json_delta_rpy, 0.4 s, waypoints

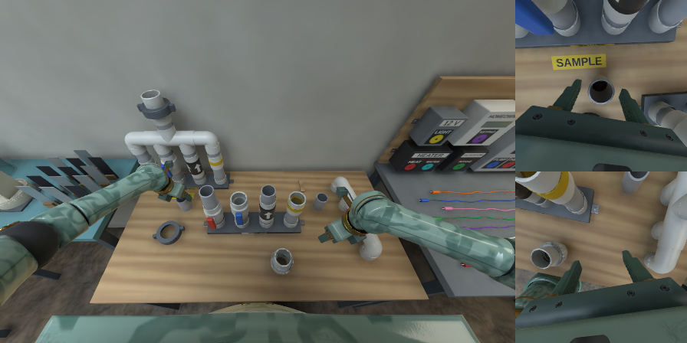R 338 -238 889, 16 8 -98, 42 -91 -1, 75. L 528 319 805, 25 -7 -96, -26 -96 0, 70. Base. Head 0 50. Camera 116 0 1457, 64 0 -77, 0 -100 0

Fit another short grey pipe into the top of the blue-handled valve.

{"right": {"position": {"x": -0.1, "y": 0.0, "z": 0.0}}, "left": {"position": {"x": 0.1, "y": -1.2, "z": -31.1}, "rotation": {"roll": 0.0, "pitch": -0.1, "yaw": 0.0}}, "base": {"forward": 0.0, "left": 0.1, "turn_left": 0.0}}
